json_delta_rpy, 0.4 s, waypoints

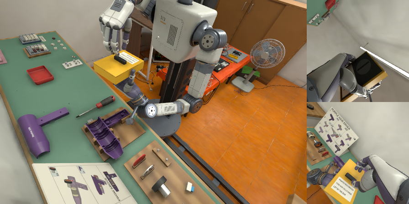R 503 116 1145, 3 2 -100, 94 35 3, 33, tips 15 23 124, 24 71 125, 6 71 125, -10 40 66, -22 39 60. L 505 118 1071, 6 -10 99, -32 94 12, 96, tips 14 11 123, 21 -109 123, 4 -105 126, -13 -103 122, -28 -101 104. Base. Camera 757 511 1399, -53 -43 -73, -73 66 14

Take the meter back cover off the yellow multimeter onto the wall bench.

{"right": {"position": {"x": -2.4, "y": -1.0, "z": -0.2}, "rotation": {"roll": -0.9, "pitch": -1.2, "yaw": -7.7}, "thumb": {"thumb_x": 0.1, "thumb_y": 0.1, "thumb_z": 0.4}, "index": {"index_x": 0.0, "index_y": 0.5, "index_z": 0.1}, "middle": {"middle_x": 0.0, "middle_y": 0.2, "middle_z": -0.2}, "ring": {"ring_x": -0.1, "ring_y": 0.1, "ring_z": -0.2}, "little": {"little_x": 0.2, "little_y": 0.0, "little_z": 0.1}}, "left": {"position": {"x": -0.2, "y": -0.1, "z": 1.0}, "grip": 0.91, "thumb": {"thumb_x": 0.8, "thumb_y": -49.4, "thumb_z": 1.0}, "index": {"index_x": -0.7, "index_y": 36.9, "index_z": 5.0}, "middle": {"middle_x": 0.4, "middle_y": 17.8, "middle_z": 0.9}, "ring": {"ring_x": 0.6, "ring_y": 11.3, "ring_z": 1.8}, "little": {"little_x": -0.2, "little_y": -1.6, "little_z": -0.3}}}
